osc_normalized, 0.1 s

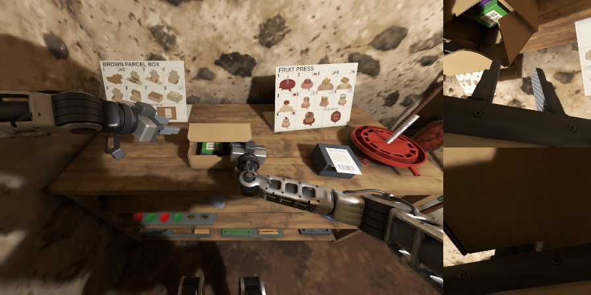R 553 -96 917, 100 -8 2, 8 99 7, 2. L 486 157 1011, 66 -44 -61, 67 72 20, 43. Base. Head 0 45. Camera 121 0 1281, 71 0 -71, 0 -100 0

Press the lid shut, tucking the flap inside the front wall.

[0.000, 0.000, 0.000, 0.000, 0.000, 0.000, 1.00, 0.012, -0.032, 0.029, 0.049, 0.059, -0.066, -0.33, 0.000, 0.000, 0.000, 0.000, 0.000]
